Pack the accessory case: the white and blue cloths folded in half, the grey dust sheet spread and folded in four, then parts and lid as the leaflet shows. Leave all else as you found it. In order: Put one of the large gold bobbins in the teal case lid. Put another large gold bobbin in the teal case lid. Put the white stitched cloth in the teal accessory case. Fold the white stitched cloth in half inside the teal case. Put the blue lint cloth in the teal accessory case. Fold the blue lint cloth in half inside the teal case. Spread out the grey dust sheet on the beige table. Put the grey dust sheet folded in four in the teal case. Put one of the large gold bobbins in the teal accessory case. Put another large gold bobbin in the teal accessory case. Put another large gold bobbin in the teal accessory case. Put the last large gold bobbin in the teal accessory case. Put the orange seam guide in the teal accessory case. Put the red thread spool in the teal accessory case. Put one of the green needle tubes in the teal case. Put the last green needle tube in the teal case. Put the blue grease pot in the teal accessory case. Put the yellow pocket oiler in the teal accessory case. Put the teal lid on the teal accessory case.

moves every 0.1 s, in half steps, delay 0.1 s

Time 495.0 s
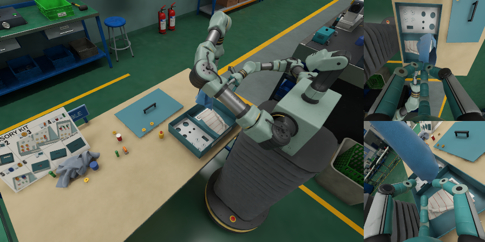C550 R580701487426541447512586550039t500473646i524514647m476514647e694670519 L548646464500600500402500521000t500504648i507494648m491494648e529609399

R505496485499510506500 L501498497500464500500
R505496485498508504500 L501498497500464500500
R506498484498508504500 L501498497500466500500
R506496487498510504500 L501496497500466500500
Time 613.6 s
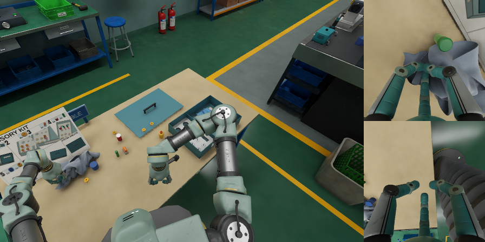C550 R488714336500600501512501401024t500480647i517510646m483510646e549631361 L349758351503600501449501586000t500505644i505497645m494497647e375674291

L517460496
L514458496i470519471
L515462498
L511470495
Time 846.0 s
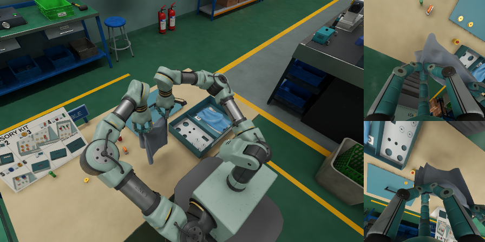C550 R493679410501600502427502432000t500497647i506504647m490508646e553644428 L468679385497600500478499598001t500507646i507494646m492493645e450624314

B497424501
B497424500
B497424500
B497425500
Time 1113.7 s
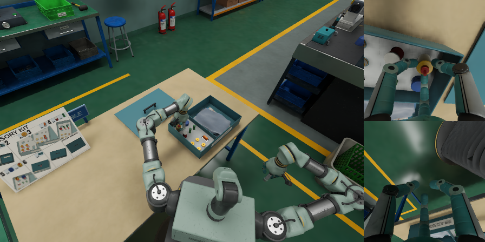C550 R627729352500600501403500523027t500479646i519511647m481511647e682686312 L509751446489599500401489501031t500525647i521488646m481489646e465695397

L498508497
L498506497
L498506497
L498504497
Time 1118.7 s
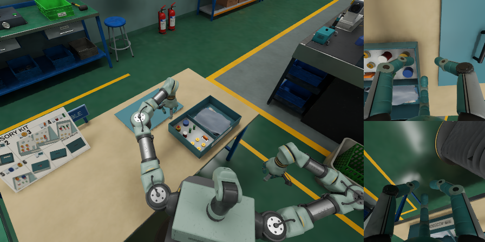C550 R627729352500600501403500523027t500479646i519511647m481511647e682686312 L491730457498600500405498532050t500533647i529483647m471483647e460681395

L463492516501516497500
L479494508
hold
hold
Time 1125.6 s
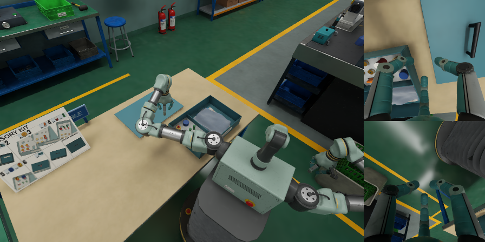C550 R694729363500600500420500559027t500479646i519511647m481511647e729687304 L484729463501600500410500544050t500533647i529483647m471483647e463701403

hold
hold
hold
L499498498t500502500i502499500m498499500
L494498502500502500500
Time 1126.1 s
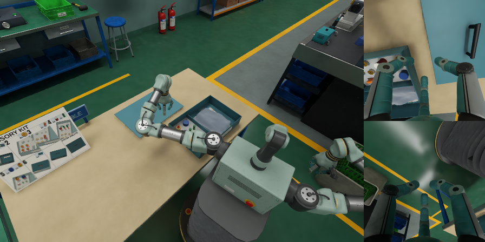C550 R694729362500600500420500559027t500479646i519511647m481511647e729687304 L484729462500600500410500544050t500533647i529483647m471483647e463701403

L483500511500506500500e500488504
L470504524500510500500e502484511
L453510542500516500500e502472515
L440514555501522502500e506470527
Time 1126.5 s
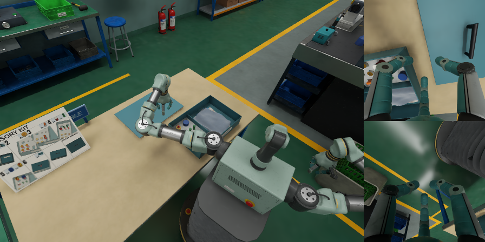C550 R694729362500600500420500559027t500479646i519511647m481511647e729687304 L482730464501600500411501546054t500535647i530482647m470482647e463699403

Re500500500 L430516566501524502500e510462534
L425518569501526502500e515464542
L424518570503526501500e520468549
L426520566503524501500
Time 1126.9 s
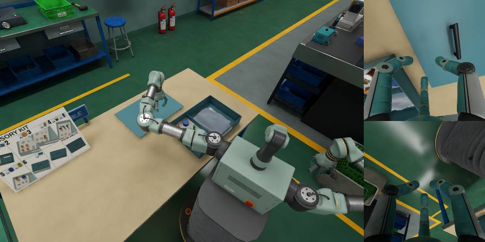C550 R694729362500600500420500559027t500479646i519511647m481511647e729687304 L471733475500600499418501557054t500535647i531482647m469482647e465694408

L435528558503520501500
L446534549501514502500
L458540539
L466544529502504503500
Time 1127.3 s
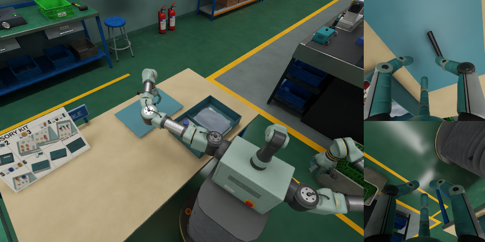C550 R694729363500600500420500559027t500479646i519511647m481511647e729687304 L460738486501600499426501567054t500535647i531482647m469482647e469691417

L475538521
L481530515
L489518509
L493508504500500500500
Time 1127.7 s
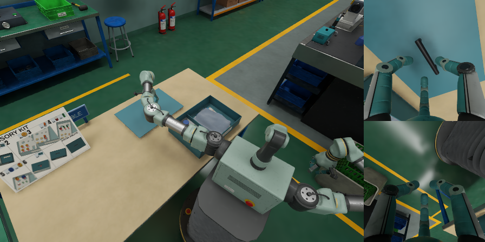C550 R694729363500600500420500559027t500479646i519511647m481511647e729687304 L455745490500600500427500568054t500535647i531482647m469482647e471693422

L497502499
hold
hold
L501496497
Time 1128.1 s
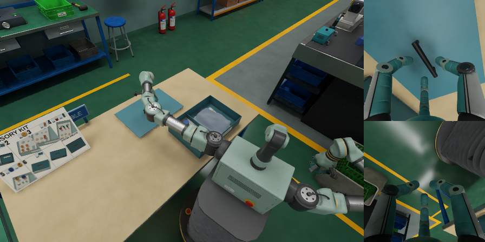C550 R694729362500600500420500559027t500479646i519511647m481511647e729687304 L454747491500600500427500568054t500535647i531482647m469482647e472693423

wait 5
L503496498
hold
hold
hold
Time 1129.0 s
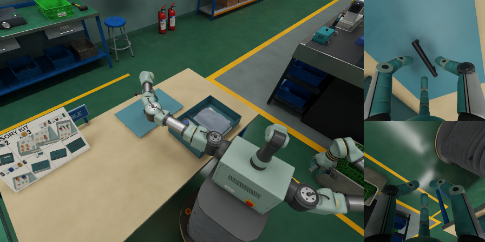C550 R694729363500600500420500559027t500479646i519511647m481511647e729687304 L455746491500600500427500568054t500535647i531482647m469482647e472693423

Lt500498499i499501499m502501499
L500500496t500495498i494503498m506503498
L500508496t500499500i499500500m501500500
L501516497t500497499i496502499m503502499
L501522497t500501501i501500501m499500501
L499526498
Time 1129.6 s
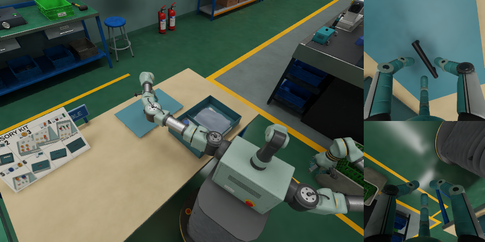C550 R694729362500600500420500559027t500479646i519511647m481511647e729687304 L454748491500600500427500568048t500532646i528484646m473484646e472693423

L501526497i502499501
L501524497t500501500
L501516497
L501508497
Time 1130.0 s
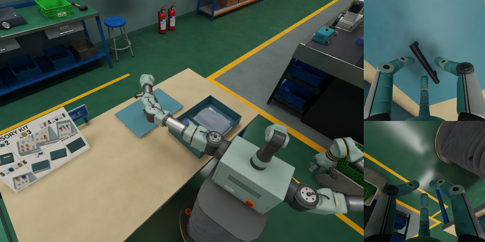C550 R694729363500600500420500559027t500479646i519511647m481511647e729687304 L454753491500600500427500568049t500533647i528484647m472484647e472694423

L501502497
hold
hold
hold
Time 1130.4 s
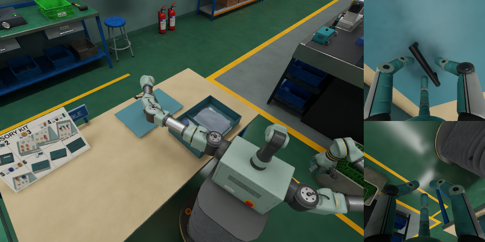C550 R694729362500600500420500559027t500479646i519511647m481511647e729687304 L454754491500600500427500568050t500533647i529484647m472484647e472694423

Lt500496500i496502500m504502500
Lt500488500i489506500m511506500
Lt500488500i489506500m511506500
Lt500488500i489506500m511506500
Lt500496499i495503498m505503498
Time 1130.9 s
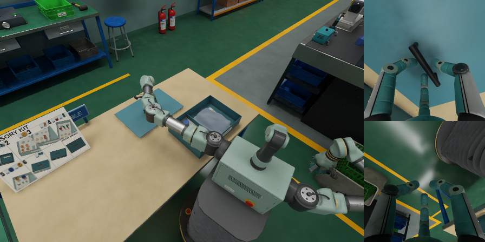C550 R694729362500600500420500559027t500479646i519511647m481511647e729687304 L454754491500600500427500568031t500523647i521488647m480488647e472694423

Lt500487494i484510491m516509491
Lt500478488i474515482m526515482
Lt500472483i470518476m530518476
Li479517482m520517482
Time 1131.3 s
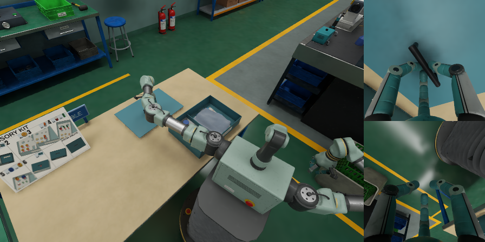C550 R694729363500600500420500559027t500479646i519511647m481511647e729687304 L454755491500600500427500568008t500517645i507493642m494493642e472694423

Lt500472483i480517483m519517483
Lt500472482
Li481518483m519518483
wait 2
Lt500473483i482519483m518519483
L501494497
L501492497i483519484m516519484
L501490497
L501486497
L501482497t500474483i485518484m515519485
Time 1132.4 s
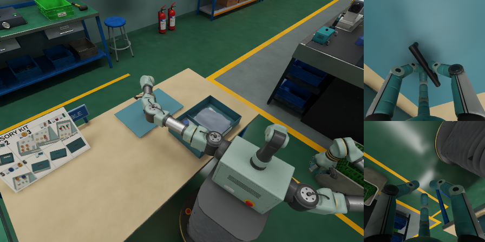C550 R694729363500600500420500559027t500479646i519511647m481511647e729687304 L454754491500600500427500568006t500516645i506494642m495494642e472694423

L501478497t500475485i479515481m521515481
L501474497
L502466496
L502458496
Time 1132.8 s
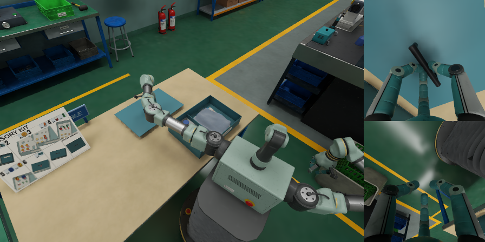C550 R694729363500600500420500559027t500479646i519511647m481511647e729687304 L454752491500600500427500568006t500517645i505494642m495494642e472694423

L502452496
L501448497
L501446497
L501444497
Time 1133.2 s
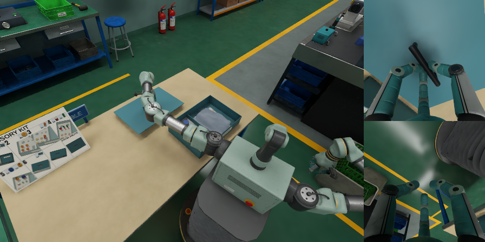C550 R694729363501600500420500559027t500479646i519511647m481511647e729687304 L454746491500600500427500568006t500517646i505494642m495494642e472692423

L502444496
L502446496
L502446496
L502448496
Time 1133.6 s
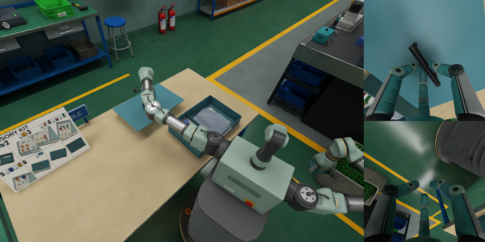C550 R694729363501600500420500559027t500479646i519511647m481511647e729687304 L454737491500600500427500568006t500517646i505494642m495494642e473691424

L501454497
L501464497
L502476496
L502484496
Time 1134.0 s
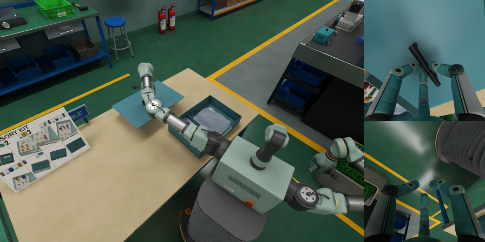C550 R694729363501600500420500559027t500479646i519511647m481511647e729687304 L454731491500600500427500568006t500517646i505494642m495494642e474689426

hold
hold
hold
hold
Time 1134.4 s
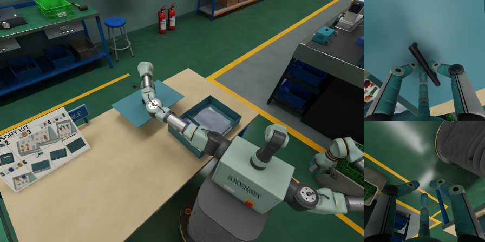C550 R694729363500600500420500559027t500479646i519511647m481511647e729687304 L454729491500600500427500568006t500517646i505494642m495494642e474689426

hold
L501494494
hold
L501494494
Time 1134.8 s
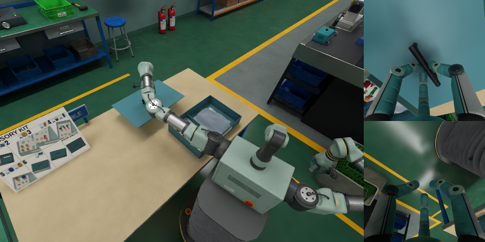C550 R694729363500600500420500559027t500479646i519511647m481511647e729687304 L454729491500600500427500568006t500517646i505494642m495494642e474689427

hold
hold
hold
L504494495
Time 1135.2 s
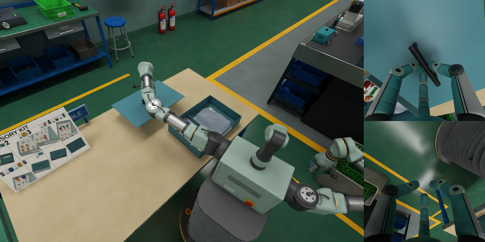C550 R694729363500600500420500559027t500479646i519511647m481511647e729687304 L454729491500600500427500568006t500517646i505494642m495494642e474689426

L507492493e497490492
L513492491503500501500e491488487
L523490488e488486474
L534490486504500502500e485488469
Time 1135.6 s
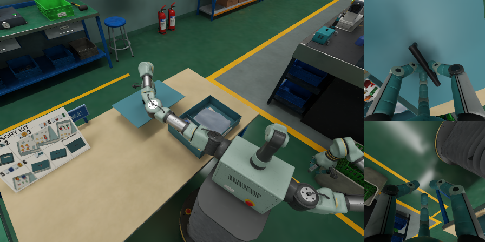C550 R694729363501600500420500559027t500479646i519511647m481511647e729687304 L456729491500600500427500568006t500517646i505494642m495494642e474688425

L546488483e485490469
L551488479504500502500e484490468
L555488479504502502500e486498474
L557490478e488500474
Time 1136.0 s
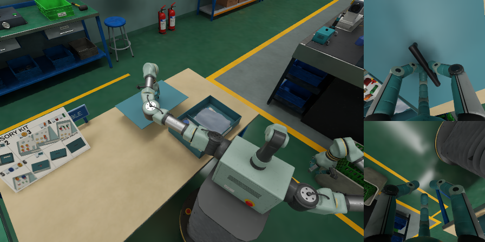C550 R694729363500600500420500559027t500479646i519511647m481511647e729687304 L463729488498600502427497568006t500517646i505494642m495494642e471686420

L561490477503502501500
L565492475503500501500
L574490474503500501500
L577490472
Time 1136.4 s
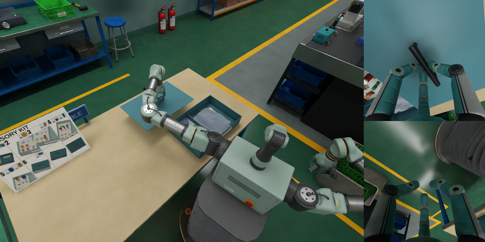C550 R694729363500600500420500559027t500479646i519511647m481511647e729687304 L473728485497600504427495569006t500517646i505494642m495494642e468686415

L583492471
L585494470
L588494470500502500500
L588494470e503516512
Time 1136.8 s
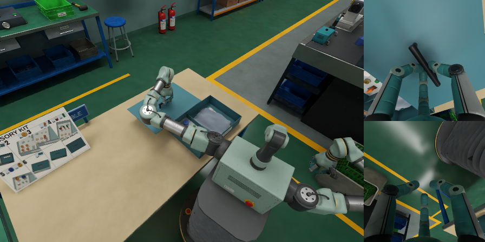C550 R694729363500600500420500559027t500479646i519511647m481511647e729687304 L486728480497600504428495569006t500517646i505494642m495494642e467686413

L588494470e504516514
L588494470502502499500
L587496468
L588494470
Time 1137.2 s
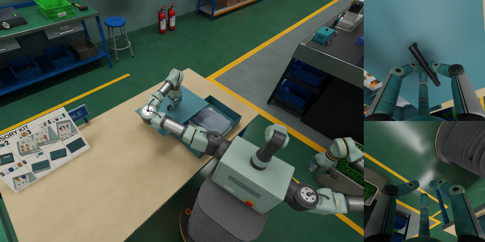C550 R694729363501600500420500559027t500479646i519511647m481511647e729687304 L501728476497600505428494570006t500517646i505494642m495494642e468688415

L587494468
L588494470
L587496468
L588496470500502500500
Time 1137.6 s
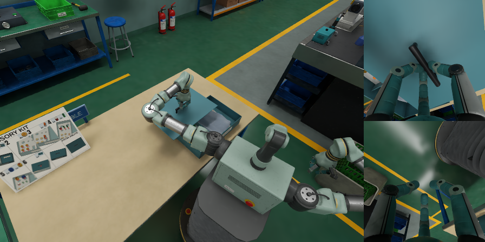C550 R694729363500600500420500559027t500479646i519511647m481511647e729687304 L515728471497600505429494570006t500517646i505494642m495494642e470690419

L587494468
L588494470
L587494468
L588496470
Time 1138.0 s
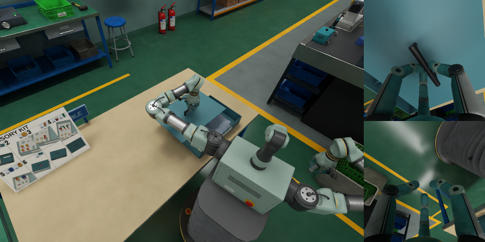C550 R694729363500600500420500559027t500479646i519511647m481511647e729687304 L530728466496600505429494570006t500517646i505494642m495494642e474691427

L587496468502502499500
L585496470
L579496471e553504561
Re498496501 L572496475e553500557
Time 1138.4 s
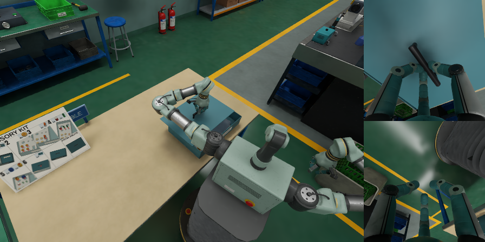C550 R694729363500600500420500559027t500479646i519511647m481511647e729687304 L544729461497600506430494571006t500517646i505494642m495494642e482693437

L558498480
L544500484
L530502488
L521502492
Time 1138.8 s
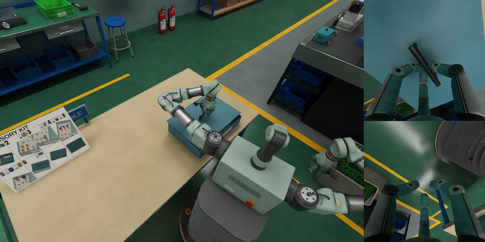C550 R694729362500600500420500559027t500479646i519511647m481511647e729687304 L554729458497600506430494571006t500517646i505494642m495494642e489693444

L515504493
L510502494
L507502493
hold
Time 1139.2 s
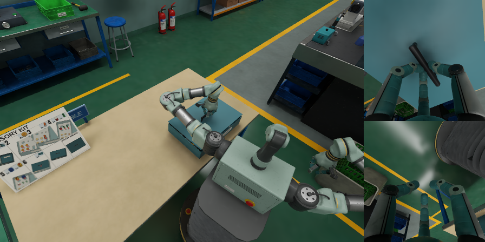C550 R694729362500600500420500559027t500479646i519511647m481511647e729687304 L556731457497600506430494571006t500517646i505494642m495494642e492694447

L502498496
hold
hold
L501494497
hold
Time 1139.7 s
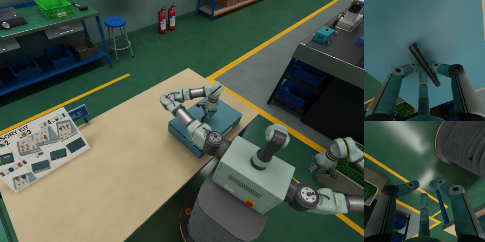C550 R694729362500600500420500559027t500479646i519511647m481511647e729687304 L557731456497600505430494571006t500517646i505494642m495494642e492694447

hold
hold
hold
L499494498
hold
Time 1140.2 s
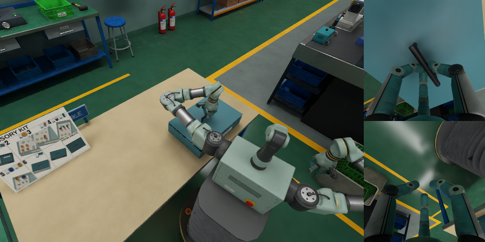C550 R694729362500600500420500559027t500479646i519511647m481511647e729687304 L557731456497600505430494571006t500517646i505494642m495494642e492694447

hold
hold
hold
hold
hold
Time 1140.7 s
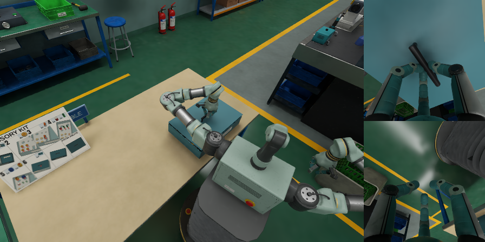C550 R694729362500600500420500559027t500479646i519511647m481511647e729687304 L557731457497600505430494571006t500517646i505494642m495494642e492694447

L499496498
L499498498
L499500498
L501500497
L501500497501500502500
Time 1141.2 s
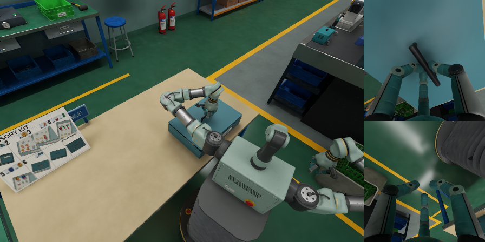C550 R694729362500600500420500559027t500479646i519511647m481511647e729687304 L557732457497600506430494571006t500517646i505494642m495494642e492694447

L500500496
L500500496
L499500498
L499500498
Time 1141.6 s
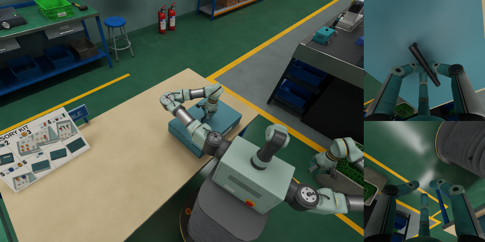C550 R694729362500600500420500559027t500479646i519511647m481511647e729687304 L557733457496600506430493571006t500517646i505494642m495494642e492694447

hold
L501498497503500501500
L501498497
L501498497
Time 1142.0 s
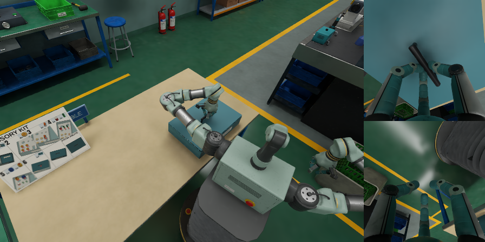C550 R694729362500600500420500559027t500479646i519511647m481511647e729687304 L557734457496600506430493571006t500517646i505494642m495494642e492695447

L501498497501500502500
L501498497502500503500
hold
hold
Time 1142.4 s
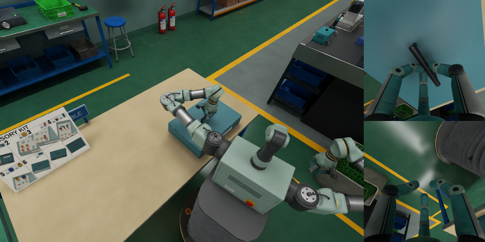C550 R694729362500600500420500559027t500479646i519511647m481511647e729687304 L557734457495600507430491571006t500517646i505494642m495494642e492695447

L500496496
hold
hold
hold
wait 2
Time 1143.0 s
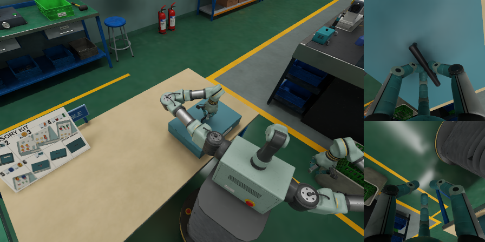C550 R694729362500600500420500559027t500479646i519511647m481511647e729687304 L557735457495600507430491571006t500517646i505494642m495494642e493695447

hold
L501496497
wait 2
L501496497
L501498497
hold
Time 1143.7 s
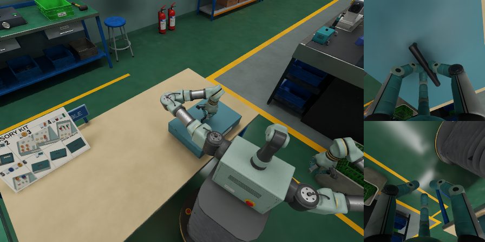C550 R694729362500600500420500559027t500479646i519511647m481511647e729687304 L557735457495600507430491571006t500517646i505494642m495494642e493695447

L501498497
hold
L501498497
hold
hold
L499500498
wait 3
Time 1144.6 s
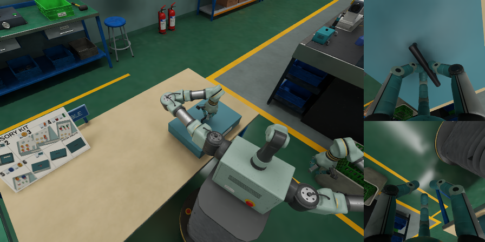C550 R694729362500600500420500559027t500479646i519511647m481511647e729687304 L557736457495600508430491571005t500517646i505494642m495494642e493695447

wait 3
L499502498
L499504498
hold
L499506498
L499508498t500474484i478515481m521515481
hold
L499510498
L499510498
L499512498t500473483m522515481
Li478515480
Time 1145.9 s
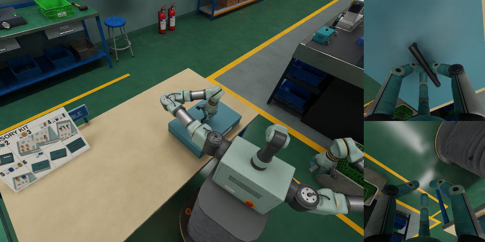C550 R694729362500600501420500559027t500479646i519511647m481511647e729687304 L557736457495600508430490571005t500517646i505495641m495495641e492695447

hold
hold
Lt500478486
Lt500483490i478511483m521511484
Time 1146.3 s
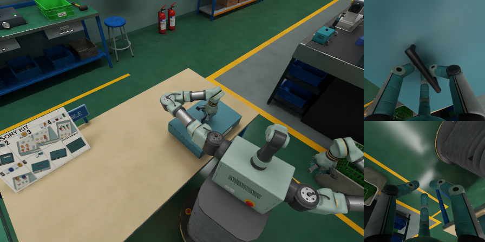C550 R694729363500600500420500559027t500479646i519511647m481511647e729687304 L557738457494600507430491571000t500508641i506498641m496498640e492696447

Lt500484491i479510484m520511485
Lt500506503i503497503m496497504
Lt500497498i492503496m507503497
Lt500502501i501498501m499499501
